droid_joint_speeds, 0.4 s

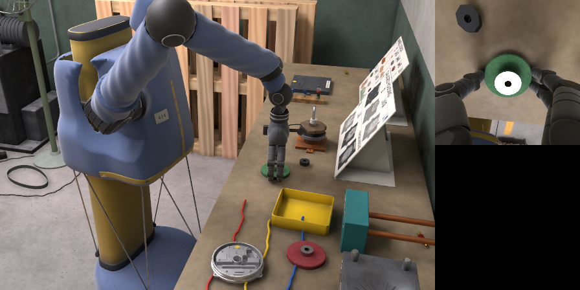R joints 137 20 -125 122 -54 28 -102, 611 -40 22, 0 0 -100, 32 -95 0, 91, tips 0 -58 177, 15 56 178, -15 56 178. Torso joints 455. Base. Camera 1080 -1311 820, -42 77 -47, 88 48 -1

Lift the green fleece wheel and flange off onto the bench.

[0.02, 0.01, 0.01, -0.01, -0.01, 0.04, -0.01, 0.35, 0.000, -0.062, 0.005, 0.000, 0.047, 0.001, 0.000, 0.056, 0.002, 0.000, 0.000, 0.000, 0.000]
